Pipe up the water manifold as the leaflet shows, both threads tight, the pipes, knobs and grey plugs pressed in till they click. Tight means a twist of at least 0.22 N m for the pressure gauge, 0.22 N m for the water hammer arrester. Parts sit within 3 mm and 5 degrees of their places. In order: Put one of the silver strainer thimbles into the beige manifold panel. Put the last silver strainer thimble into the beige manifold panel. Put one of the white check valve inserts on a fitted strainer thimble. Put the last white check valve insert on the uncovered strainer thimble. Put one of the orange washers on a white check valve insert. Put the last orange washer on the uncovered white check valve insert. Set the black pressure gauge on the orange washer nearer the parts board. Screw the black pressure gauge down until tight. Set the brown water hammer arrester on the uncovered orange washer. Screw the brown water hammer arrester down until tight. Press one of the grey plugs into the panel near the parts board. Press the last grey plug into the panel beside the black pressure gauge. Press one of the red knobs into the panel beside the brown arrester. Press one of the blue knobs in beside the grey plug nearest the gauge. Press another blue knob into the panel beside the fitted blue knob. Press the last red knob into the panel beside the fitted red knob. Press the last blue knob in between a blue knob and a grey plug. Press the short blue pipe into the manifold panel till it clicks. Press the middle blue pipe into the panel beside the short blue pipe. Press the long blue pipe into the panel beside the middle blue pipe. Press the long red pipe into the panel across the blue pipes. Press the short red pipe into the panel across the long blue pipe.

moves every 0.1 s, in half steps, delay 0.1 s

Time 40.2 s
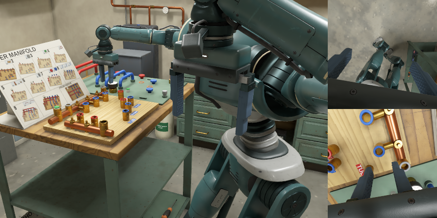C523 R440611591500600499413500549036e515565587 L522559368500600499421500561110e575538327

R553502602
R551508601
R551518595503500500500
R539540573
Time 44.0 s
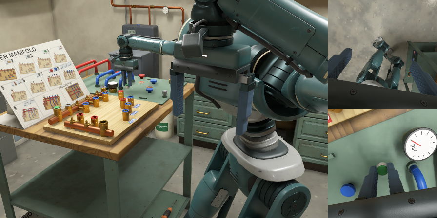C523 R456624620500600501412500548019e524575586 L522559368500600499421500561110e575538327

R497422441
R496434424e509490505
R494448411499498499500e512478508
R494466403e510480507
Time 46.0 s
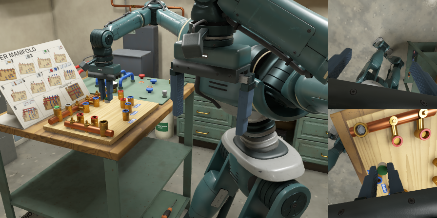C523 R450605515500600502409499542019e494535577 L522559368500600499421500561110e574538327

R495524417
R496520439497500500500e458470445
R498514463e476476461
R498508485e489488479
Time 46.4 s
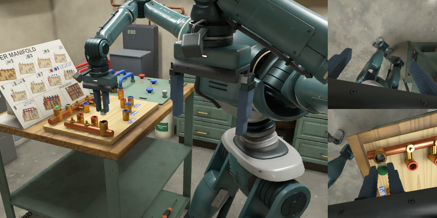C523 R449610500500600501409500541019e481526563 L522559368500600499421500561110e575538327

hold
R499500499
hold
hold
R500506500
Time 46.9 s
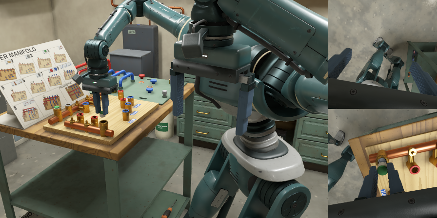C523 R449610498500600500409500541019e479525560 L522559368500600499421500561110e575538327

R500510500
R500512500
R500512500
R500512500
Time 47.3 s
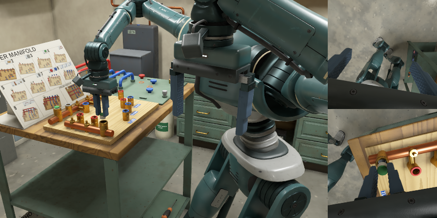C523 R449613498500600500409500541019e479525560 L522559368500600499421500561110e575538327

R500510500
R501510499
R501512499e497496494
R500512500e495494490
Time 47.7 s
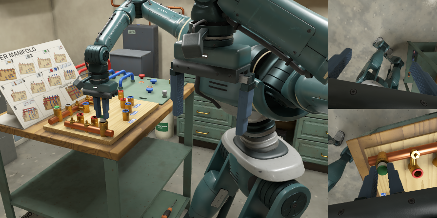C523 R449615498500600500409500541019e478526559 L522559368500600499421500561110e575538327

R500510500e497496494
R500512500e497498494
R500512500e497496494
R500508500e497496494
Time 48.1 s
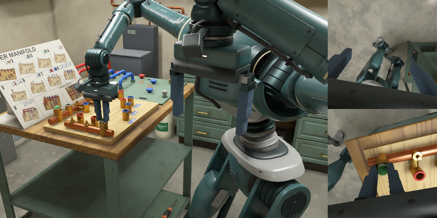C523 R449618498500600500409500541019e477525557 L522559368500600499421500561110e575538327

Re498498496
hold
hold
hold
R500500500499500499510
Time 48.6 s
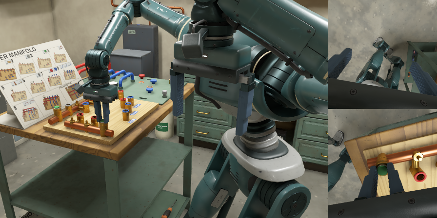C523 R449618498500600500409500541019e477524556 L522559368500600499421500561110e574538327

hold
hold
hold
R500496500
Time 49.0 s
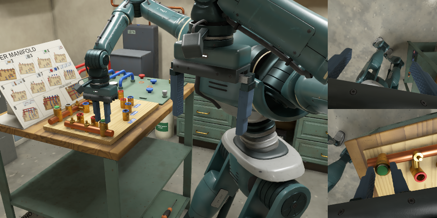C523 R449618498500600500409500541029e477525557 L522559368500600499421500561110e574538327

R500486500
R500468500
R500448500
R500432500
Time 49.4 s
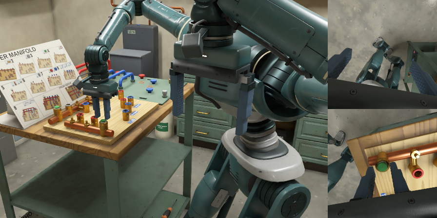C523 R449613498500600500409500541029e478523558 L522559368500600499421500561110e574538327

R500418500
R500416500
R500424500
R500442500
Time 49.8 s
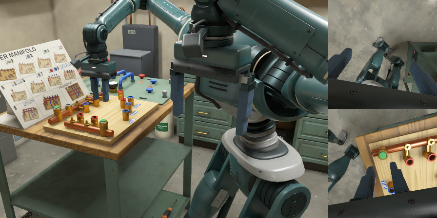C523 R449596498500600500409500541029e484518561 L522559368500600499421500561110e574538327

R500462500
R500480500
hold
hold
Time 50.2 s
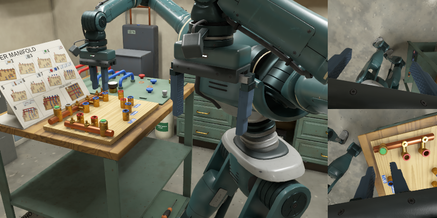C523 R450588498500600500409500541029e486516562 L522559368500600499421500561110e574538327

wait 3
B500496498
B499490493
B499483488
B498477484
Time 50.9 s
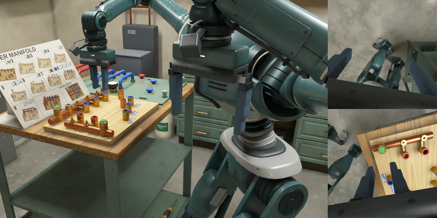C523 R449588501500600500409500542029e487515564 L521559370499600500421500562110e573538329

R499500501 B498472481
B497469478
B497467476
B497467477
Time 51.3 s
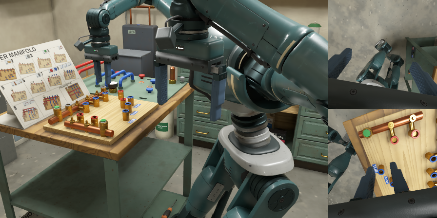C523 R449588519500600500412500547029e490515580 L513559384499600500425500566110e563538340

B497467477
B497470479
B498474482
B499480486
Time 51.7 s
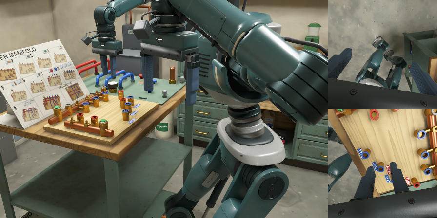C523 R451589541500600500415501553029e496515598 L505559402500600499430500571110e552538355

B499486489
B499492494
hold
hold
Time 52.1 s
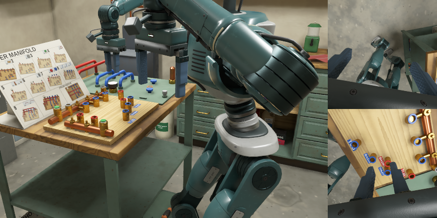C523 R452589551500600499417501556029e499515607 L502559411499600499432500574110e547538362

hold
hold
hold
hold
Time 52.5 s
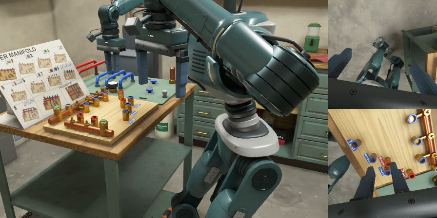C523 R452588551500600500417501556029e499515607 L502559411499600499432500573110e547538362

R499500501
R497498506501500501500
R495496514503502503500
R494492524503504503500e513492504
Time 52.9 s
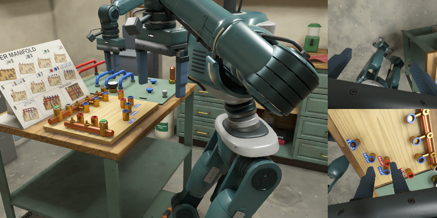C523 R452588552500600500417500556029e499515607 L502559411499600499432500573110e547538362

R490490532504504504500e519486503
R490488537506504505500e520488505
R489486544509504505500e523488507
R490482553509506505500e527488509
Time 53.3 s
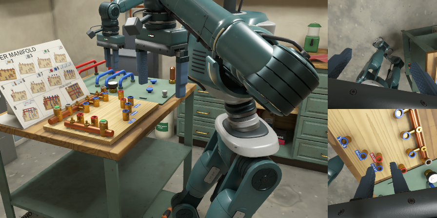C523 R450586559497600504419495559029e503513608 L502559411499600500432500573110e547538362

R490480561509508505500e534486510
R492478568509510508500e539486511
R493476573509510508500e542488514
R498476577510510507500e543490512
